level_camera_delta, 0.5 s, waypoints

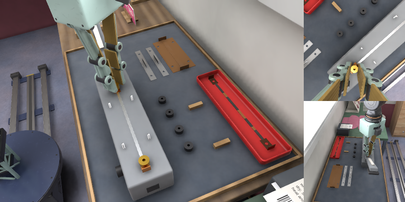R -129 359 421, -1 100 0, -51 -1 -86, 17. Camera 1245, -8 72 69, 99 11 0

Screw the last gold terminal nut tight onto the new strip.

R500500500500592500483
